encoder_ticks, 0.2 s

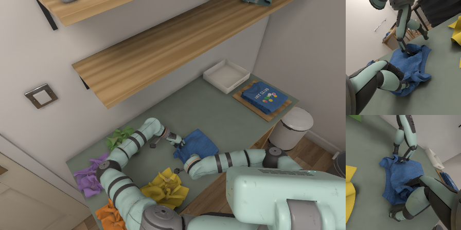R joints 84 0 -84 84 75 -110 142, 403 157 804, -8 0 -100, 100 -6 -8, 55, tips 13 6 104, 18 73 105, 4 73 105. L joints 51 61 -51 83 134 -74 -54, 502 242 808, 0 -9 -100, -2 100 -9, 0, tips 13 -39 104, 17 -50 105, 5 -50 105. Torso joints 218. Base. Camera 2 154 1720, 61 12 -78, 10 -99 -7
2998,2053,1090,3001,2904,794,3669,55,13,6,104,18,73,105,4,73,105,2627,2746,1473,2990,3577,1211,1437,0,13,-39,104,17,-50,105,5,-50,105,218,0,0,2048

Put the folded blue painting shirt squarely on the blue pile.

2992,2037,1050,3005,2849,772,3724,55,13,5,104,18,73,105,4,73,105,2627,2746,1473,2989,3577,1211,1437,0,18,-71,84,17,-27,94,4,-39,99,218,0,0,2048
